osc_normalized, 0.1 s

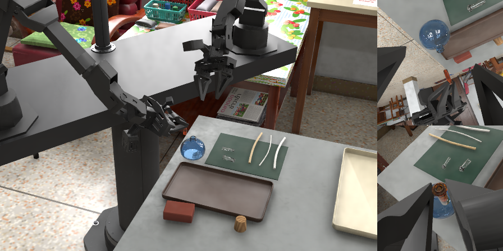R 429 -95 127, 13 83 -55, 99 -15 0, 13. L 358 46 135, 44 -54 -72, 87 8 48, 66. Camera 1328 -737 860, -67 49 -55, 58 81 2

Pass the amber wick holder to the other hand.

[-0.014, 0.060, -0.031, 0.002, 0.001, 0.007, 0.91, 0.000, 0.000, 0.000, 0.000, 0.000, 0.000, -1.00]
